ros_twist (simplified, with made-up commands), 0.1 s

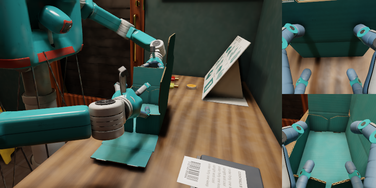R 435 -113 118, 5 99 -16, 75 -14 -65, 83, tips 0 -48 123, 48 0 123, 0 48 124, -44 0 123. L 448 141 97, 1 -85 -52, -76 -34 55, 92, tips 0 53 123, 52 0 123, 0 -53 123, -52 0 123. Base. Camera 563 -654 340, -19 92 -35, 98 20 1

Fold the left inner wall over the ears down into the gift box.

right_twist: {linear: {x: 0.000, y: 0.000, z: 0.000}, angular: {x: 0.00, y: 0.00, z: 0.00}}
right_gripper: {position: 0.093}
right_thumb: {thumb_x: 0.000, thumb_y: 0.000, thumb_z: 0.000}
right_index: {index_x: 0.000, index_y: 0.000, index_z: 0.000}
right_middle: {middle_x: 0.000, middle_y: 0.000, middle_z: 0.000}
right_ring: {ring_x: -0.011, ring_y: 0.000, ring_z: -0.010}
left_twist: {linear: {x: 0.000, y: 0.000, z: 0.000}, angular: {x: 0.00, y: 0.00, z: 0.00}}
left_gripper: {position: 0.093}
left_thumb: {thumb_x: 0.000, thumb_y: 0.000, thumb_z: 0.000}
left_index: {index_x: 0.016, index_y: 0.000, index_z: 0.000}
left_middle: {middle_x: 0.000, middle_y: 0.000, middle_z: 0.000}
left_ring: {ring_x: 0.000, ring_y: 0.000, ring_z: 0.000}
cmd_vel: {linear: {x: 0.000, y: 0.000}, angular: {z: 0.00}}
